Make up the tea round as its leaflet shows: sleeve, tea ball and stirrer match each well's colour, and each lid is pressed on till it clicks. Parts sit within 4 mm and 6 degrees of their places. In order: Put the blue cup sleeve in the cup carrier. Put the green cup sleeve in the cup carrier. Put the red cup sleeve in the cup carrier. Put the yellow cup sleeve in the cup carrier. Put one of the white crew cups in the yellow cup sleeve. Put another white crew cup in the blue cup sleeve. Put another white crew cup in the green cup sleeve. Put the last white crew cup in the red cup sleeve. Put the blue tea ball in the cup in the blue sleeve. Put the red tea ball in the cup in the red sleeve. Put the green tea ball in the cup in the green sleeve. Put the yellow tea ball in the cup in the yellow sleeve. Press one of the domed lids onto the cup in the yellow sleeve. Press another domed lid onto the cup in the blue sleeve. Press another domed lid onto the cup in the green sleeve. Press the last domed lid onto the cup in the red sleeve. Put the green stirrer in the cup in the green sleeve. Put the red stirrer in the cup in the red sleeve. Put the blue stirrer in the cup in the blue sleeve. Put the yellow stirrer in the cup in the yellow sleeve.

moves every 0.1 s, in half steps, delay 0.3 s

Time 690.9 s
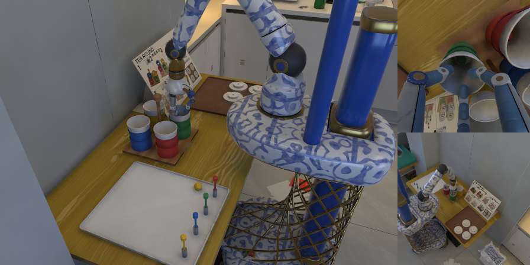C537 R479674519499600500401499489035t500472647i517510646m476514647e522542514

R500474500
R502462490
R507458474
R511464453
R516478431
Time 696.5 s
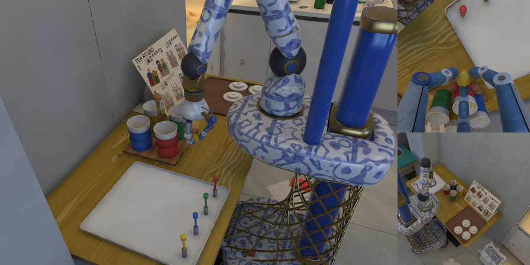C537 R495658463499600500401499489024t500480646i517510646m482510646e537528484

R467468603500526500500
R458468601500526500500
R450468594503528500500
R441468589503530500500
R433470582502530499500
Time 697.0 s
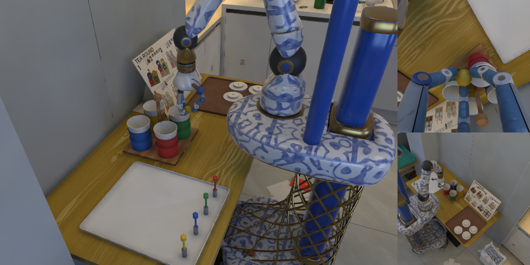C537 R487649491500600499400500507024t500480646i517510646m482510646e542526492

R429470580502530499500
R426472577501530502500
R426478577501530502500
R428492576501530502500
R436530564501528502500
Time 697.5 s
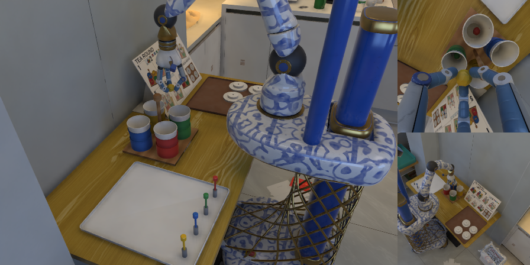C537 R470641513500600499406501533024t500480646i517510646m482510646e533531500

R452566549501528502500
R473588527503524503500
R489592509503522503500
R497584500501518502500
R500572497501514502500
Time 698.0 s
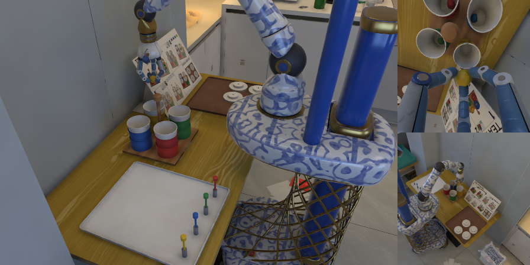C537 R453648530501600499418501558024t500480646i517510646m482510646e517543508

R502556499501510502500
R502540499501506502500
R502522499
hold
Rm505496498
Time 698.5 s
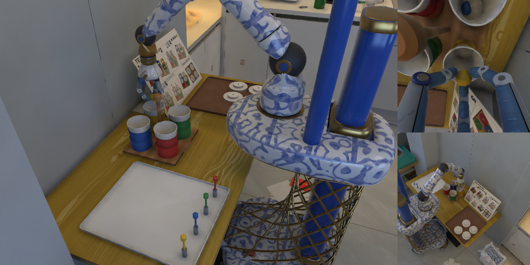C537 R453667531500600500427500568024t500480646i517510646m482510646e510551510

hold
R500502500
R500510497
R500520497
R500524497
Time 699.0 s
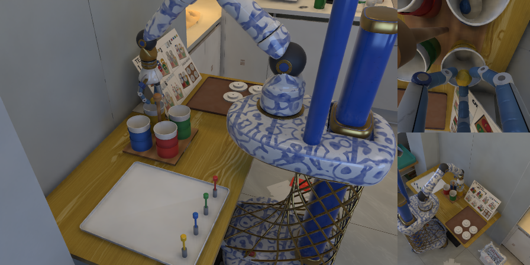C537 R453669530500600500427500569024t500480646i517510646m482510647e510551510

R499522498
R500512500
hold
hold
hold
